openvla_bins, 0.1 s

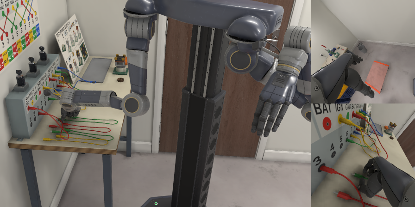R -437 75 1583, -37 78 51, 15 -49 86, 8, tips 17 31 107, 19 63 108, 6 44 73, -10 39 64, -22 40 57. L 298 45 909, -5 86 50, 58 -39 72, 96, tips 15 12 123, 21 -106 124, 4 -106 125, -13 -107 122, -28 -104 102. Base. Camera 885, 5 -86 -50

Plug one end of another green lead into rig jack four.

127 131 129 128 132 131 29 128 128 128 128 128 128 128 128 128 128 127 129 128 128 129 128 128 128 128 128 128 255 128 128 128 128 128 128 128 128 128 128 128 128 128 128 128 128 128 128
